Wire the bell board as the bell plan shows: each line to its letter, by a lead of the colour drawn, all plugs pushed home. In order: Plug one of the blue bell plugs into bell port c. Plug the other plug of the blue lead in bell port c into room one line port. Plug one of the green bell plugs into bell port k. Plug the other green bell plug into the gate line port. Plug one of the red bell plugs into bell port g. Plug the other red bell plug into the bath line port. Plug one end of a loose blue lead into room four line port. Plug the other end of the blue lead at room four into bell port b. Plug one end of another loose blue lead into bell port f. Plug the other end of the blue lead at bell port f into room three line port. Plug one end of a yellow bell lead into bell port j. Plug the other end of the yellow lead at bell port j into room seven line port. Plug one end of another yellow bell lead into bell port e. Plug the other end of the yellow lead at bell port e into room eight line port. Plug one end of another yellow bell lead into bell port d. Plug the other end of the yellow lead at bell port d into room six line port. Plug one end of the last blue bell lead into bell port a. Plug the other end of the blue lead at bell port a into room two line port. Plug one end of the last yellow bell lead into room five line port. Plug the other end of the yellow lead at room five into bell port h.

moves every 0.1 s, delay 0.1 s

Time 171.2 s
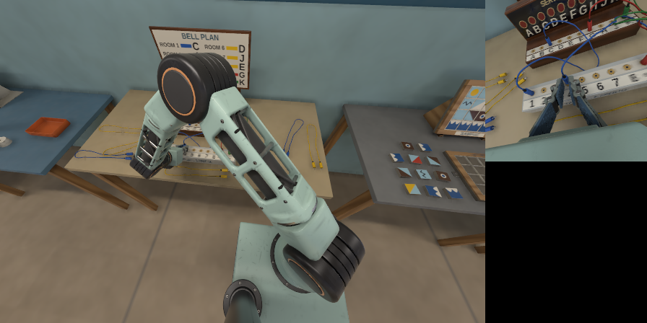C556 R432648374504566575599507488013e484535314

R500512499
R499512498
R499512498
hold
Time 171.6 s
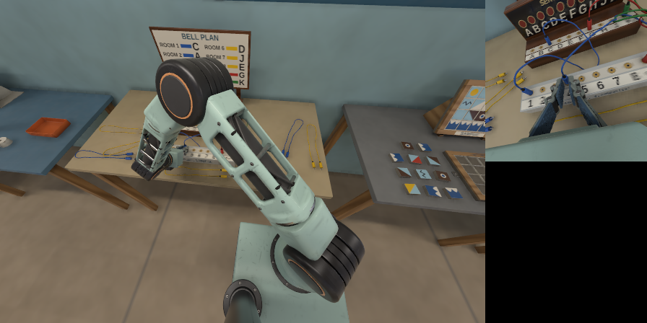C556 R431650374504565576599507488013e483536314

R500505499
R500503499
R500502499
hold
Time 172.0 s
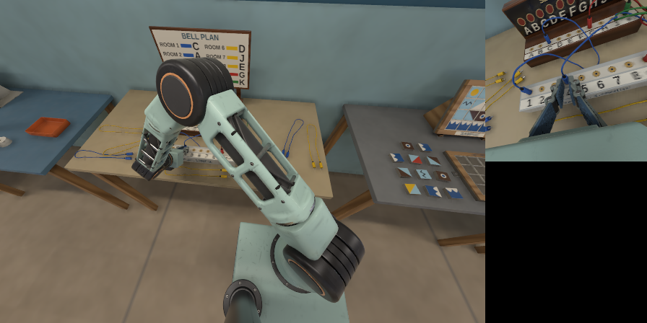C557 R432650374504566575599507488013e483536314

hold
R500502499499500500510
R500502499499500500509
hold
hold
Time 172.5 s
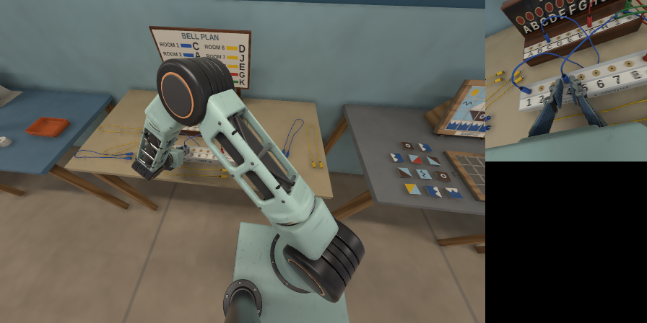C557 R432651373504566575599507488022e483536314

R499497496
R498490489
R498481480
R497473475498500500500
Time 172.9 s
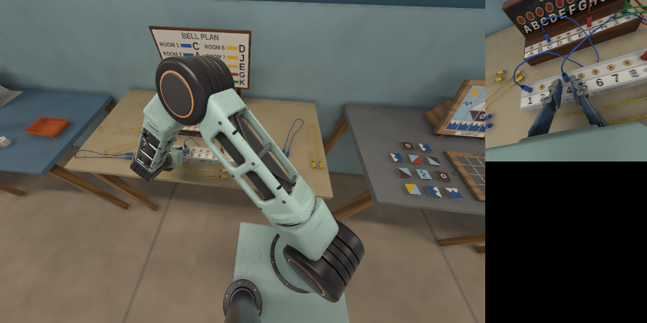C557 R431649371504567575599507488022e484535313

R500466474492499500500e522472491
R505458477485498498500e538465495
R516461485477497497503
R529474493471496497500
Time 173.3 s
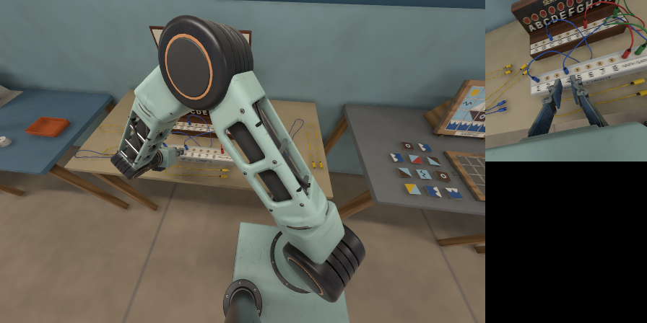C557 R432634360503575567599505489022e493522309

R539485500467496499500
R543492503467496501500
R547494505466495501500
R550496505466495501500e554522538
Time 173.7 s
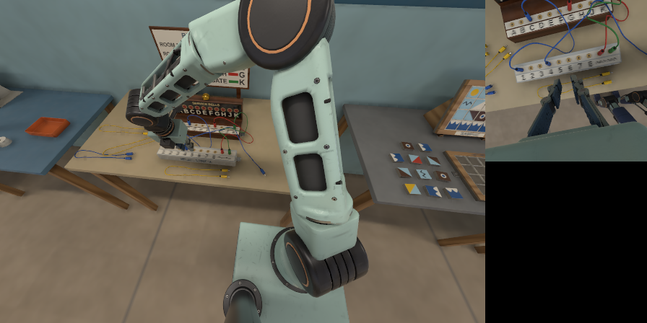C557 R447626358502596528600500495025e517515315

R553499504467495500500
R558501504467493500500
R560503504469492499500
R563507504472491498500
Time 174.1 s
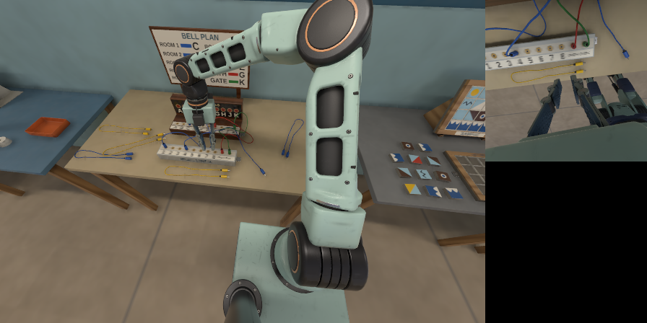C557 R470625360501598480600500504025e538526330

R563510503477490497500
R562512501483489497500
R563515501486488496500
R562518501489488496500
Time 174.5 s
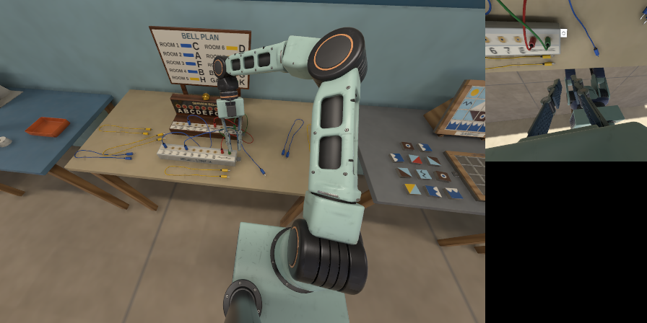C557 R497629361509585449598501519025e549539339

R555523501490489496500
R544528500492490497500
R530531501494491497500
R515528501496494498500
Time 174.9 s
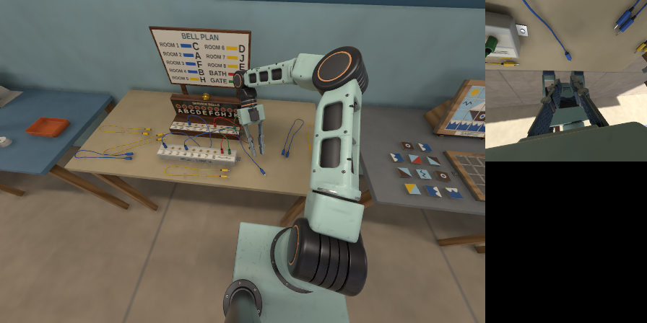C557 R520639361522576439594501534025e555548342

R504519500498497498500
R501509500
hold
hold
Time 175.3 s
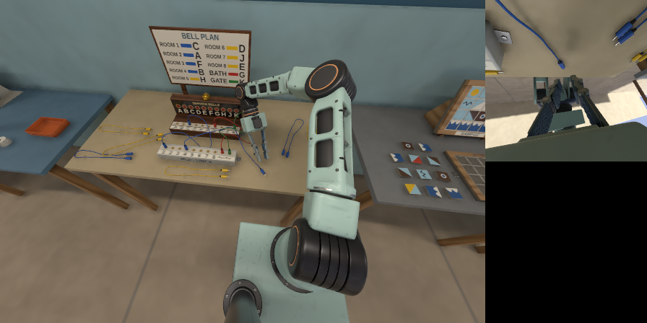C557 R524647361527573437592500539025e553555345

hold
hold
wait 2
R500506496500495500500
R500513491500491500500e499503501
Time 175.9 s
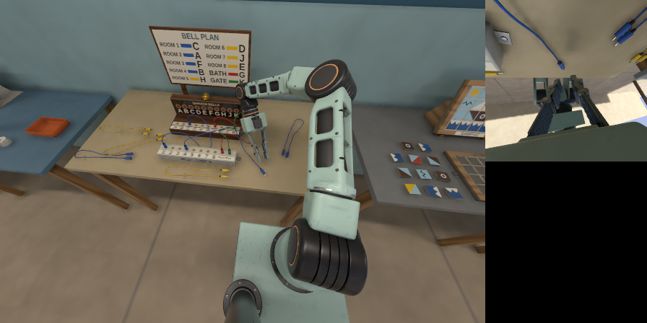C557 R524647361528573437592500540025e553555345

R500520486500488500500e499505502
R501524484500486501500
R501522488500489500500
R500517495501495500500
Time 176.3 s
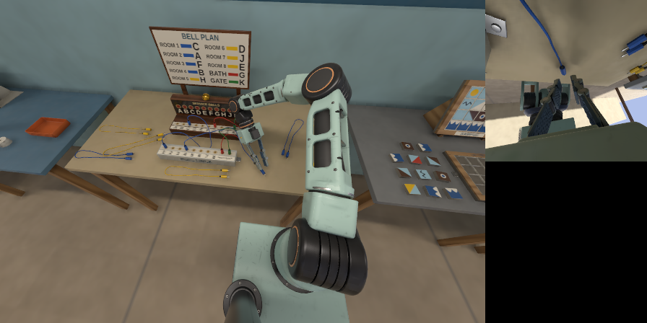C557 R524657355538573443583500556025e552557346

R500515499
R500513500
R500508500
hold
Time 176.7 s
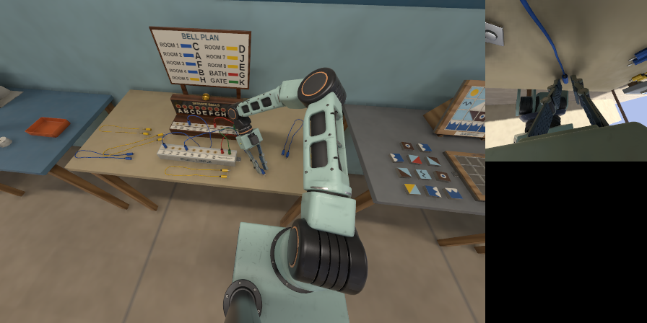C557 R524663354540573445581500558025e551560347

hold
R500500500500500500475
hold
hold
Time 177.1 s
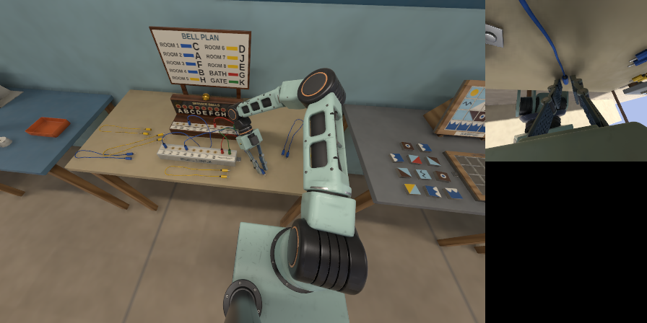C557 R524663354540573445581500558019e551560347

hold
hold
hold
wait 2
R500488501
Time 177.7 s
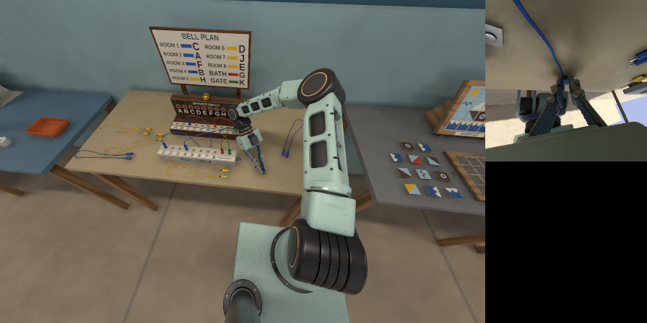C557 R524663354540573445581500558013e551560347

R499476504501500501500
R497464515506501505500
R494456526511502508500
R492452534514503510500
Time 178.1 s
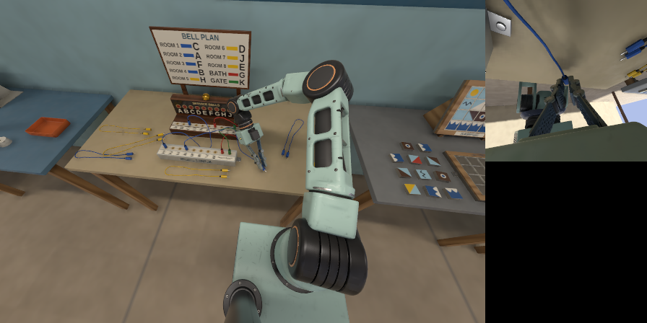C557 R524654357537577448581500558013e553553345

R490453538515503510500
R485455537516505510500
R476460532516508510500e507477483
R460471520514514508500e497484489
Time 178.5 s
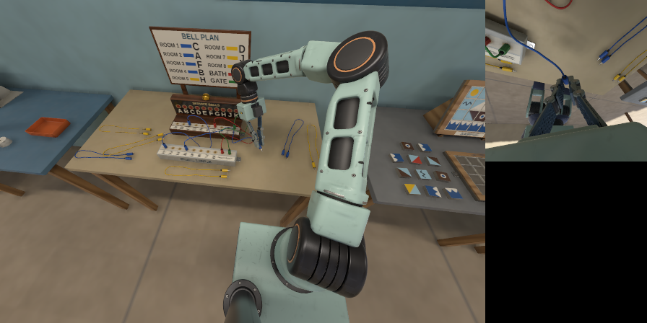C557 R519633373522591466585500553013e558538336

R445483508511519506500e485488495
R436492503511520504500e476490499
R435497505511520503500
R436500511513517504500
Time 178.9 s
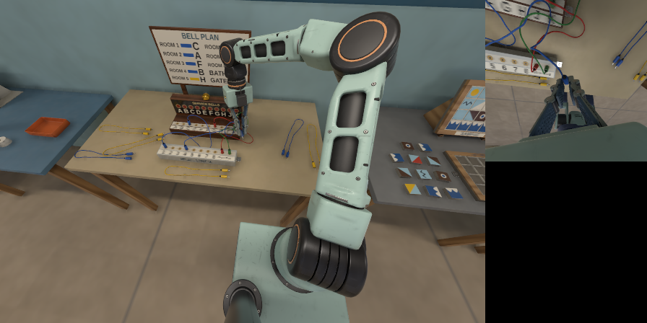C557 R497624379507598481595499530013e552532333

R438501519516514504500
R440501525519511503500
R442501529521509502500
R445501533522507502500
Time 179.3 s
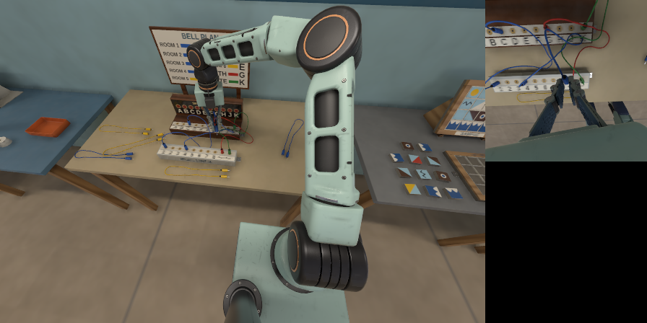C557 R469624386500600502600499508013e536530333

R446501536522506501500
R448502537522505501500e453513498
R447503539523504500500e451519497
R448504540524504499500e446525494
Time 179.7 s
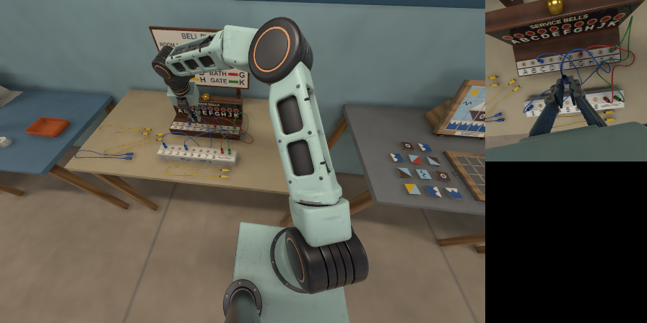C557 R446624401501595532600500498013e516534332

R450506538524505499500e444532492
R457514532523504499500
R469524524520503498500
R484532514515502499500
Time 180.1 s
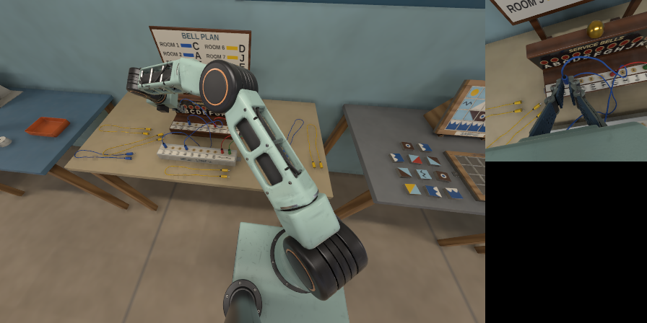C557 R424627417506579561600500491013e492548330

R495537505510501499500
R501532501506500499500
R502523500
R501512500
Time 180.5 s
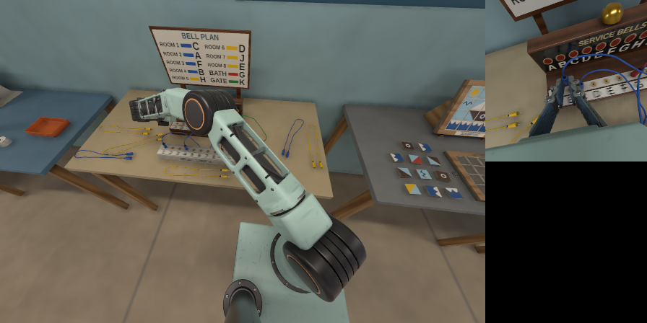C557 R420641420508568573599500488013e483558327

R501504500
hold
hold
hold
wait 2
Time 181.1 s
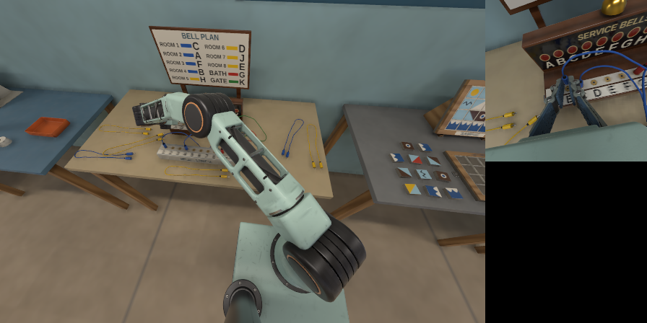C557 R420644420509568573599500488013e482560328

R498504497
R497507494501501499500
R497507495501501498500
R499504498500500498500
R500503501
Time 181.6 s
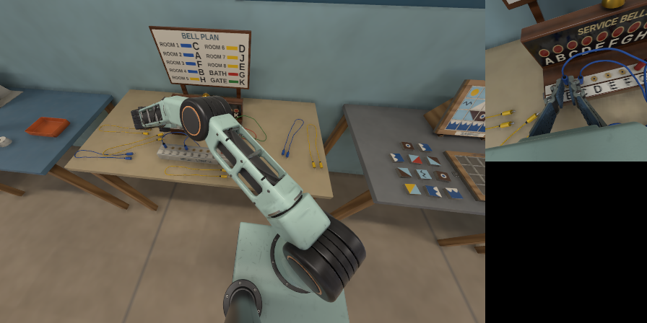C557 R419646418510567573599499488013e480562327

R500504501
R500505501
R500504501
R500504500
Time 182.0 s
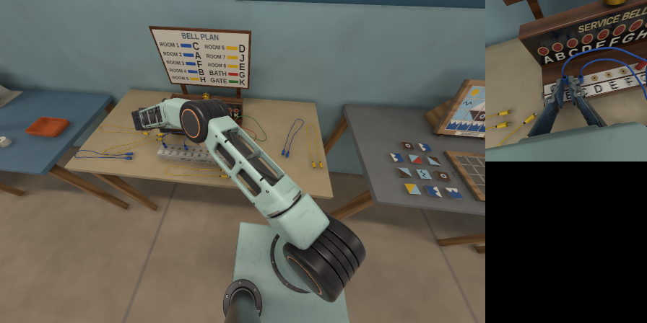C557 R419648419510567573599498488013e480563327

R500506500
hold
hold
hold
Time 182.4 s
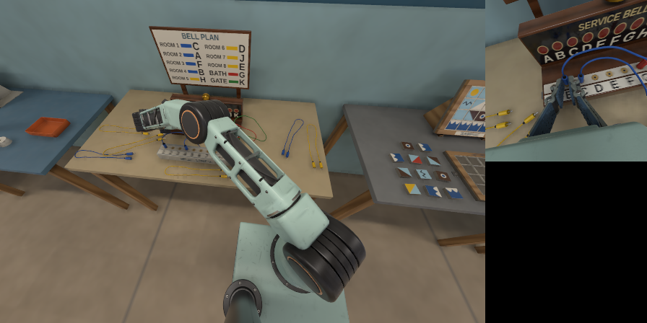C556 R419648419510567573599498488013e479564327

R500506500
R500509500
R500512499
R500513499
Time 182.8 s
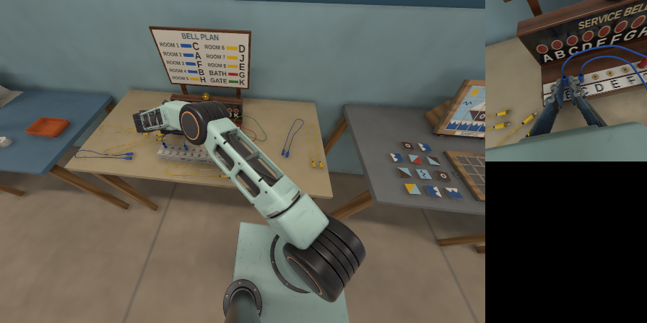C556 R419649419510567574599498488013e479565327

R500513499
hold
R501508499
R501504499
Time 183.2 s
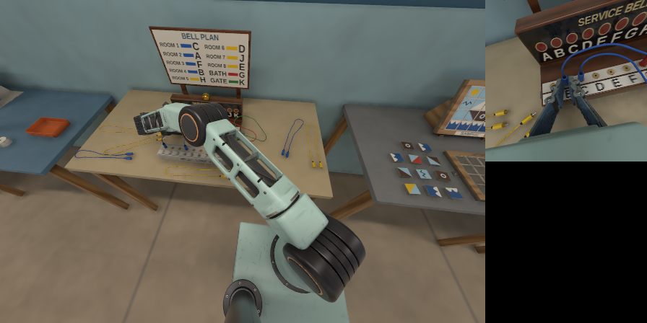C556 R418651419510566574599498488013e478566327

hold
hold
R500503499499500500510
R500503499499500500509
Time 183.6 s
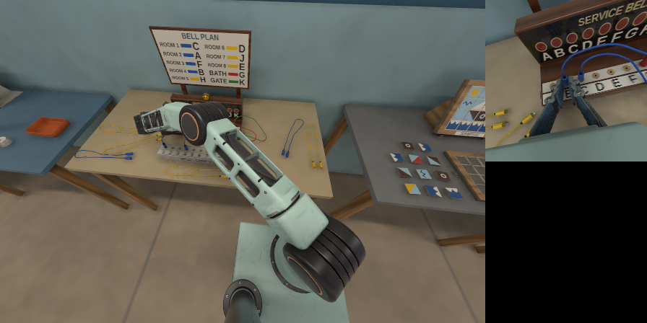C556 R419651419510567574599498488013e479565327

hold
hold
R500497496
R499490488e503488500
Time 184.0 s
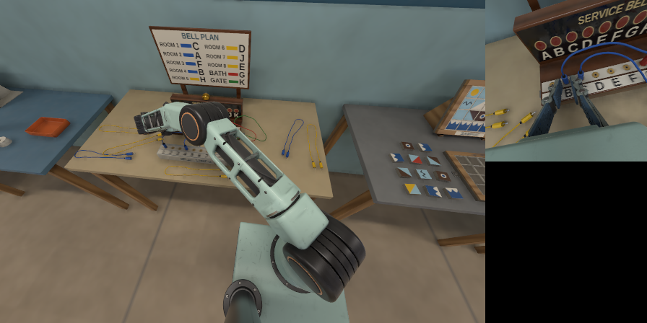C557 R419651418510567573599498488022e479565327

R497480480499500500500
R497471475
R502463474495501501500
R511455477489502502500
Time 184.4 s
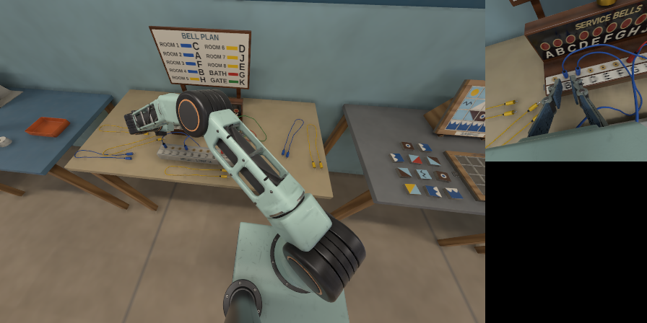C557 R418642409510568572599498488022e481556325

R529460486484502503503
R549475495481502503500
R562488501480502503500
R566494503481502503500e560481517
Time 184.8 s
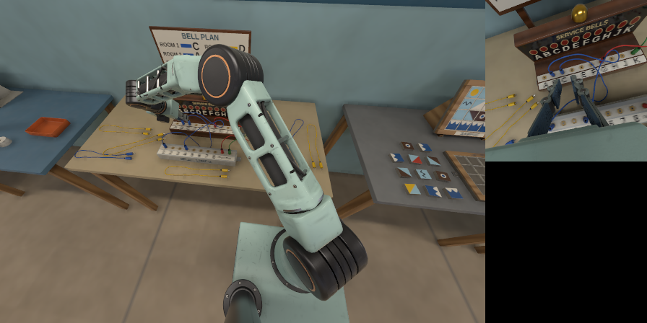C557 R433628404508584554599500486025e496538326

R565496503481502503500
R567497504481502503500
R567498502481502503500
R567499500481503503500
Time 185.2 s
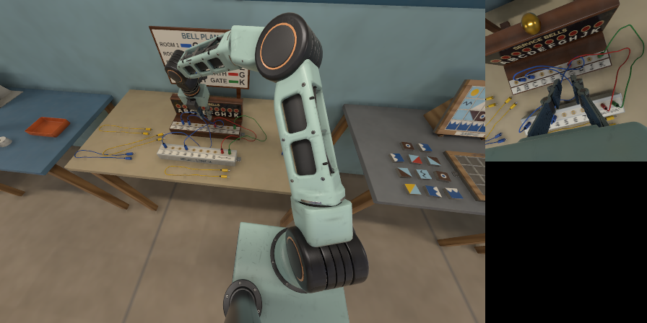C557 R462626405505595530599500483025e521531332

R565500498481503503500
R566502496481503503500
R566503493481503504500e543514507
R566504491481504504500e542516506
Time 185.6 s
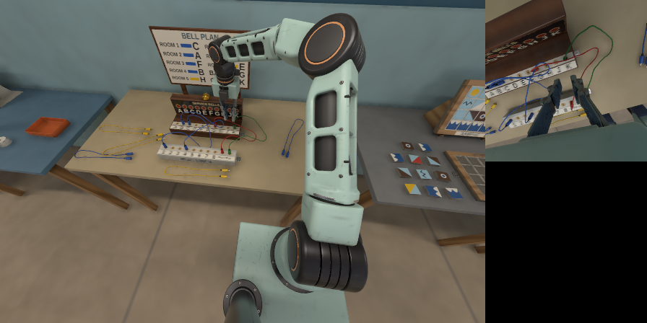C557 R490626403500600503598500479025e541533335

R565506488482504504500e539517505
R564508485482505504500
R563510483483505504500
R561511480483505504500
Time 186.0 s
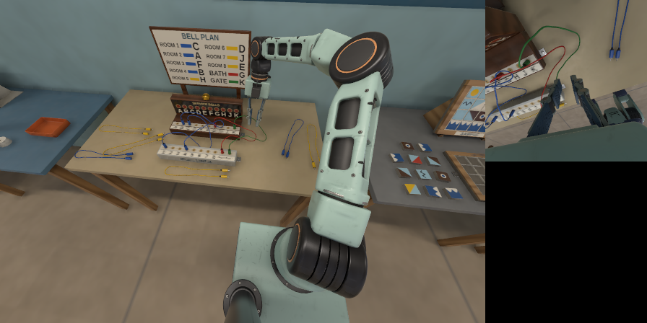C557 R518629397493597477596501472025e559539337

R561512478483505505500
R560513478483506505500
R555518480484505505500
R544525484486504505500
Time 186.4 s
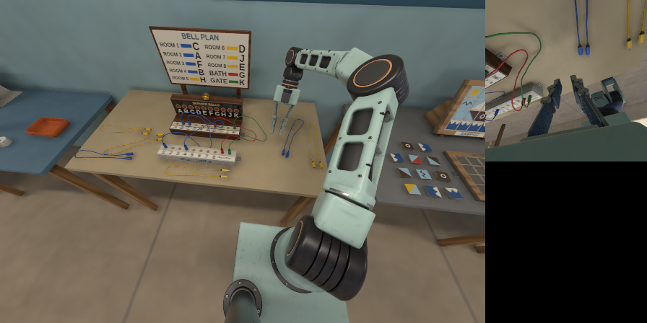C557 R544634388482587455593501464025e573548336

R529529489488504504500
R515528494491503502500
R505520498495501501500
R501510500
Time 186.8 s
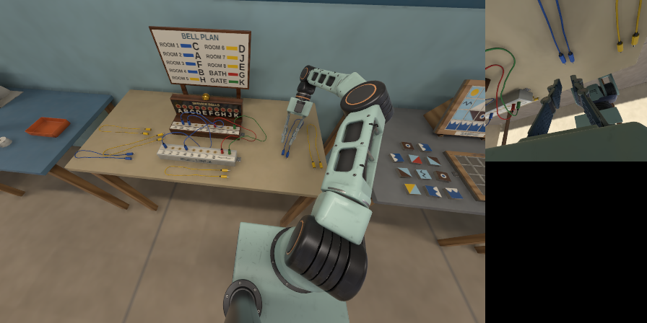C557 R555646383474578443591500459025e578564339

hold
hold
hold
hold
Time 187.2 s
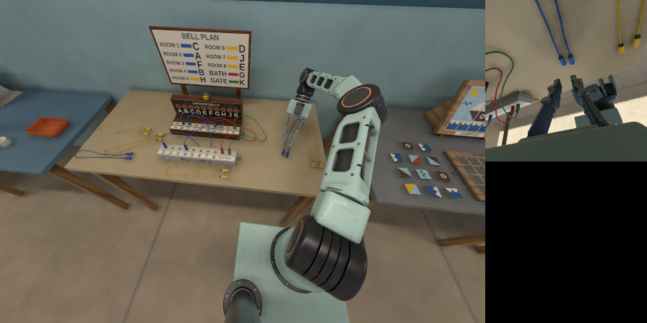C557 R556647383474577442591500460025e577566340

hold
R501511503
R503522506500501500500
R503526506
R502524504501501500500
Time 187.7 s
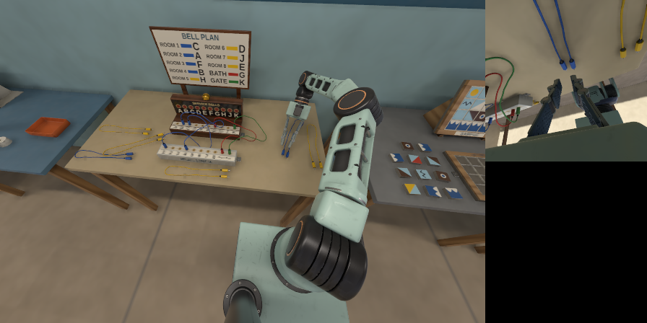C557 R556652385474577442591500459025e576570342

R501521502
R501516501
R500510500
hold
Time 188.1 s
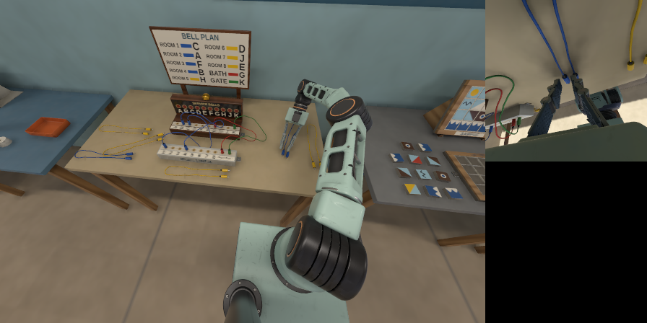C557 R557661386474578443591500458025e575577343

R498501495
R496501491
R496502492
R498502497
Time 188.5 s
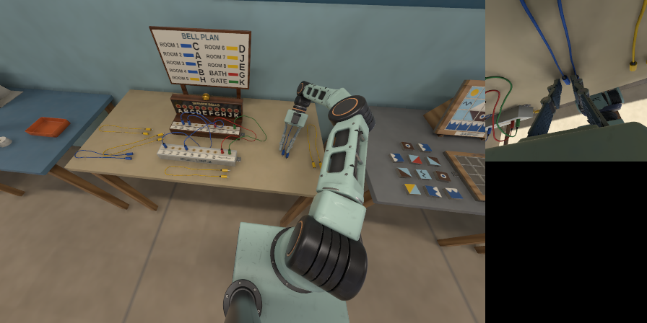C557 R556662384474578443591500458025e577575342

hold
R501501500
R500500500500500500475
R500500500
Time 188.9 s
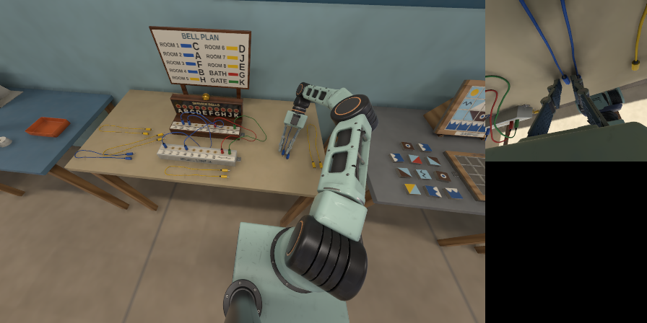C557 R555662383474578443591500458025e577574342

hold
hold
hold
hold
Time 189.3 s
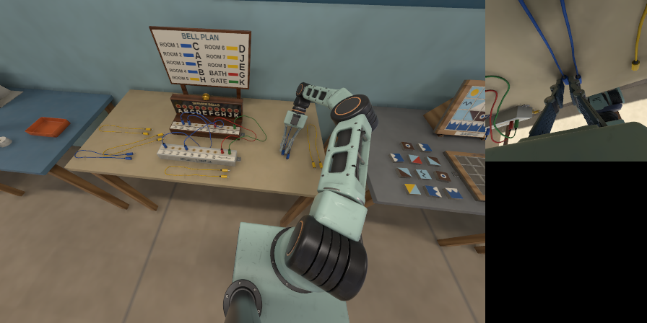C557 R555662383474578443591500458013e577574342

hold
hold
R499489500
R497476501e503485495
R489461504503500498500e502473494
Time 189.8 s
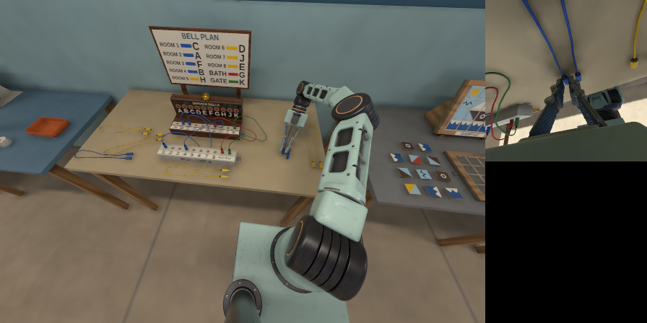C557 R555659383474578443591500458013e578573342

R480451507505500497500e496461492
R470446510508499496500e490454490
R463450513511499496500
R455461517516498494500
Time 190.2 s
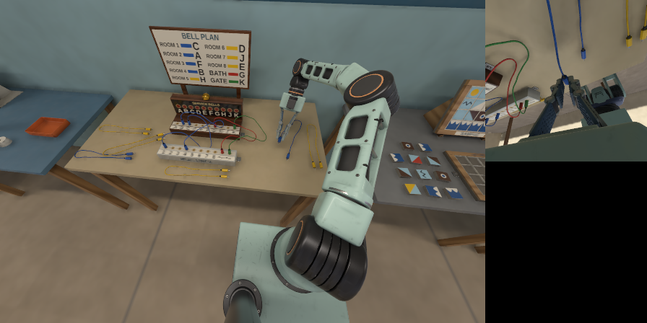C557 R545638387479585452591500459013e576557338

R448472520520498491500
R442483523523498490500
R440492525526498490500
R440497526528498490500
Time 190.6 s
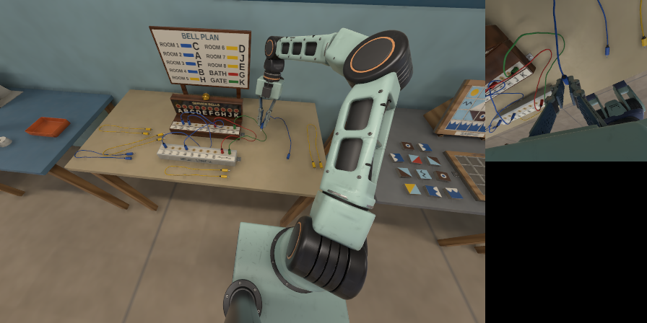C557 R522627396493598480592499462013e565538334

R440497526528498490500
R439498524528497490500
R439499522529496490500e448485492
R437498518529495491500
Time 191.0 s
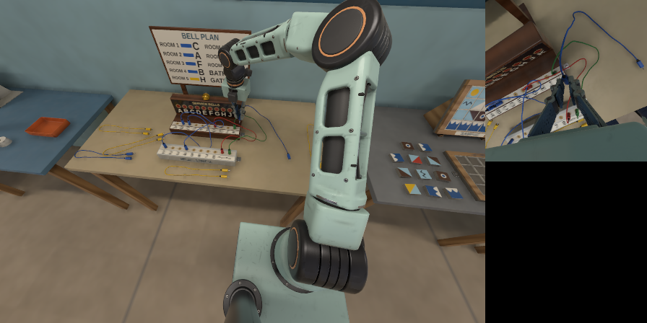C557 R495626407508597521594499465013e544527330

R435498513529494491500
R435500502529491492500
R439504491526489494500e448500485
R451515486522489496500e457508491
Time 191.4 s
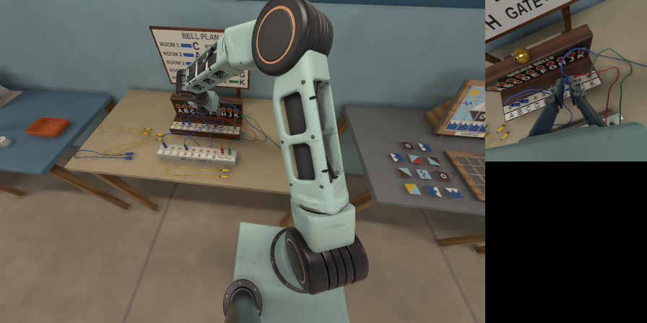C557 R467626410515579560597500476013e519524325

R467528488516491497500
R483539494510494499500
R495539501505497500500
R502529511
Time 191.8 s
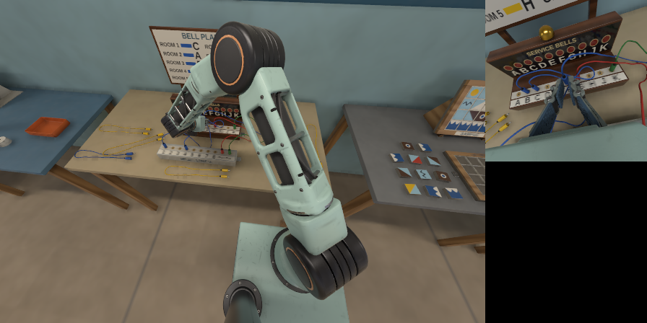C556 R454638406510564576599500487013e503530324

R503514519
R504505521
R503501520
R502500513
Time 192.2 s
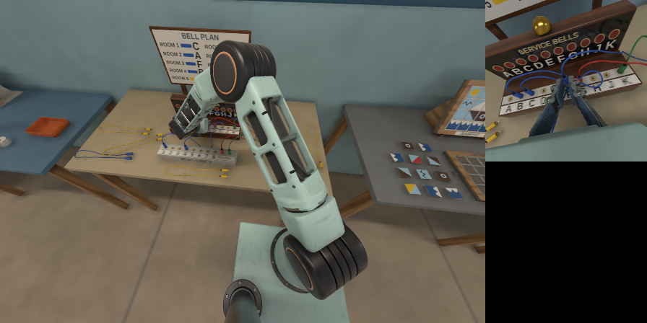C557 R455644414510563577599500487013e501537328

hold
hold
hold
hold
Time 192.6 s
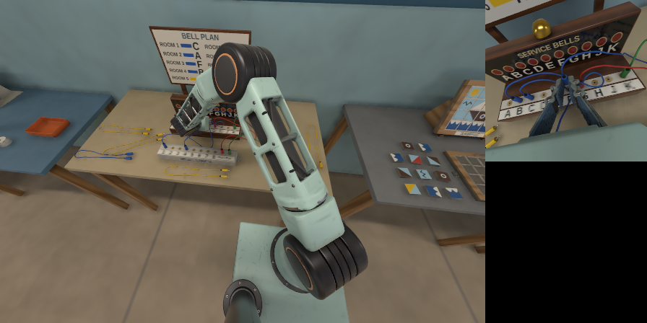C557 R456644416509563577599500488013e502538329

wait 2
R501503501502500500500
R502506501503499501500
R501508500502499502500
R501508500501500503500
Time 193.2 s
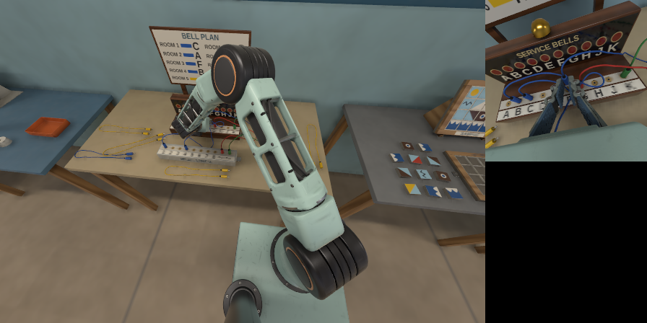C557 R456646416509561578599501488013e501539330

hold
R500502500
R498500497
R496501494
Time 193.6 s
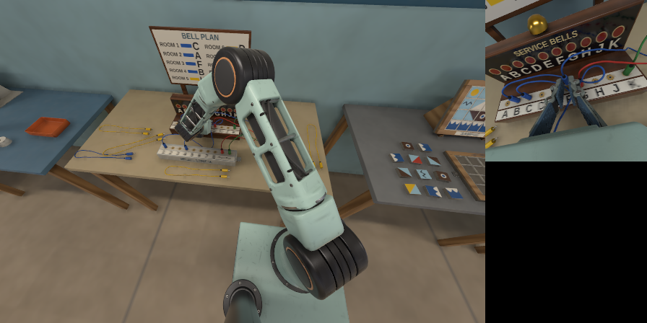C557 R456648416507561579599504488013e501540330

R497500495
R498500498
R499501500
R499502500
